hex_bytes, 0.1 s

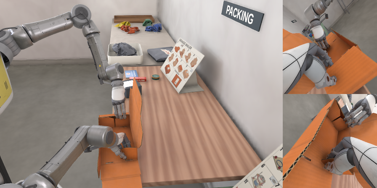R -67 732 705, 40 91 -5, 5 3 100, 0, tips 17 43 134, 24 55 135, 6 55 133, -11 55 130. L -108 675 933, 15 98 -9, -9 11 99, 33, tips 14 -22 133, 24 -66 132, 6 -77 133, -11 -86 131. Base. Camera 756, 0 51 86, 100 -1 0

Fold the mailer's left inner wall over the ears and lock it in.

8027FD7FC800800800FFA8008008008008008008008008008008008007FA80C8527AC7C1807CDE7DC9C589A81671284380078982A800823800800800800
